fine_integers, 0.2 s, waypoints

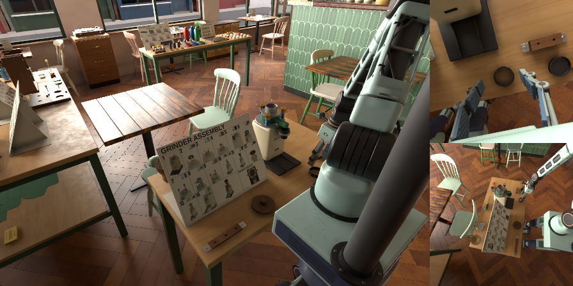R 282 -327 87, 17 1 -99, 1 -100 -1, 82. Base. Camera -136 486 734, 68 -46 -57, -58 -82 -3
28153,-32658,8731,-31191,-101,-2663,8208,0,0,0

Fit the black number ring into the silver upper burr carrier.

27705,-32682,7025,-31232,20,-2748,8208,-3,8,1
